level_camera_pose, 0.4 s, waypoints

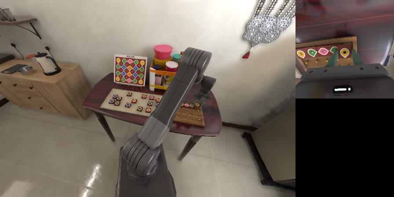R 419 668 590, -1 100 0, 97 1 -25, 43. Base. Camera 733, 0 71 70, 100 0 0
R605667398499600500597501475043 B500500500

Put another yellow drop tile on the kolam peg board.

R607668397500600500598500478034
